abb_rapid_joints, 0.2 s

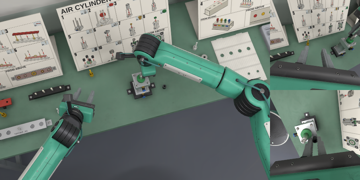R joints 86 6 -81 57 -98 94 -34, 723 7 146, 0 1 -100, 100 -9 0, 14. L joints 75 61 -78 111 -122 41 31, 685 242 191, 72 -40 -57, -49 -87 -1, 38. Torso joints 592. Camera 291 169 1373, 29 -8 -95, -28 -96 0
T_ROB_R: MoveAbsJ [86.2,5.8,-81.2,57.5,-97.9,94.4,-33.6], vmax, fine, tool0;
T_ROB_R: g_MoveTo 13.8;
T_ROB_L: MoveAbsJ [75.3,61.2,-77.8,111.2,-122.1,40.9,30.5], vmax, fine, tool0;
T_ROB_L: g_MoveTo 37.7;
Set_torso [592.1];

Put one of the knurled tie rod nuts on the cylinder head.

T_ROB_R: MoveAbsJ [85.8,5.7,-80.4,57.5,-98.7,94.8,-3.2], vmax, fine, tool0;
T_ROB_R: g_MoveTo 0.0;
